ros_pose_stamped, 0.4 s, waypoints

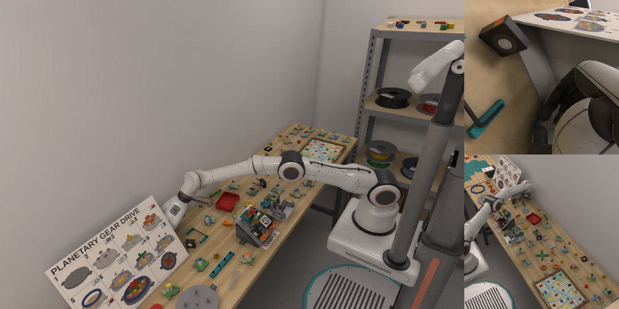R 804 498 3, 48 9 -87, -19 98 0, 1, tips 24 51 154, 25 84 157, 9 62 105, -14 57 94, -30 56 84. Base. Camera -60 1024 1004, 54 -65 -54, -80 -60 -8
pose: {position: {x: 0.8037, y: 0.4980, z: 0.0032}, orientation: {x: -0.092, y: 0.963, z: 0.025, w: 0.252}}
gripper: {position: 0.0005}
thumb: {thumb_x: 0.0244, thumb_y: 0.0513, thumb_z: 0.1544}
index: {index_x: 0.0253, index_y: 0.0839, index_z: 0.1568}
middle: {middle_x: 0.0092, middle_y: 0.0622, middle_z: 0.1050}
ring: {ring_x: -0.0143, ring_y: 0.0568, ring_z: 0.0940}
little: {little_x: -0.0302, little_y: 0.0555, little_z: 0.0842}
base: {forward: 0.0000, left: 0.0000, turn_left: 0.000}

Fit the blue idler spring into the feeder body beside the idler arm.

pose: {position: {x: 0.8005, y: 0.4952, z: 0.0036}, orientation: {x: -0.088, y: 0.964, z: 0.023, w: 0.252}}
gripper: {position: 0.0000}
thumb: {thumb_x: 0.0244, thumb_y: 0.0556, thumb_z: 0.1546}
index: {index_x: 0.0260, index_y: 0.0759, index_z: 0.1566}
middle: {middle_x: 0.0091, middle_y: 0.0623, middle_z: 0.1052}
ring: {ring_x: -0.0144, ring_y: 0.0570, ring_z: 0.0932}
little: {little_x: -0.0299, little_y: 0.0555, little_z: 0.0841}
base: {forward: -0.0001, left: 0.0000, turn_left: 0.000}
